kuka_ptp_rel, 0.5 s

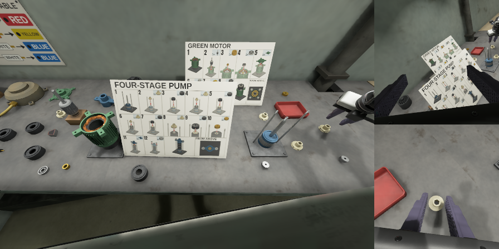R joints -16 71 19 87 -131 71 50, 413 -712 80, 30 -42 -86, -82 -57 0, 38. L joints 6 61 53 137 -62 76 -11, 341 235 454, 62 -73 -27, -78 -59 -19, 128. Torso joints 388. Base. Camera 144 -12 530, 60 -10 -79, -16 -99 0

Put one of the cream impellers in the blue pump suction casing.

R: PTP_REL {A1 3.35, A2 -2.03, A3 -7.22, A4 -4.11, A5 -1.97, A6 -5.56, A7 0.21}
